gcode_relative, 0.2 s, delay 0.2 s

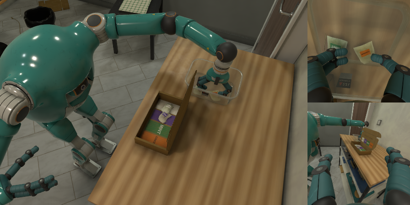R 328 -346 176, 38 92 -7, 90 -34 28, 126, tips 0 -75 146, 12 74 147, -12 74 147. L 650 266 18, -2 -1 -100, 98 18 -2, 50, tips 0 35 130, 12 -31 131, -12 -31 131. Base. Camera 717 -402 818, -27 51 -82, 88 47 1

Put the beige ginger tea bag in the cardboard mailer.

T2 G91 G1 X3.2 Y0.9 Z-3.8 A0.0 B0.0 C0.0 S47.8
